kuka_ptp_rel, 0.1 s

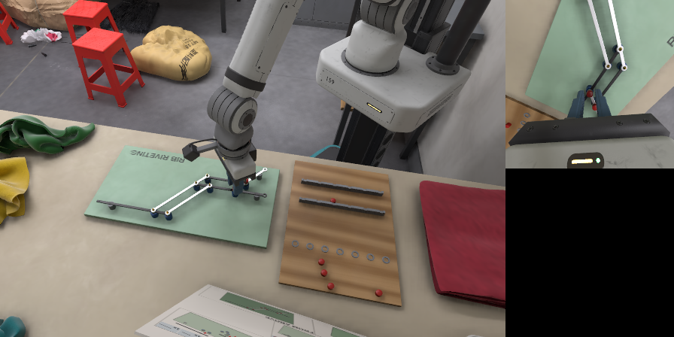R joints -6 44 101 0 35 19, 604 56 52, 0 0 -100, -24 -97 0, 20. Torso joints 525. Base. Camera 869 408 650, -42 -47 -77, -76 65 2

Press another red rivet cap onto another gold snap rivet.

PTP_REL {A1 -1.10, A2 -0.83, A3 -0.09, A4 -0.04, A5 0.99, A6 0.13}
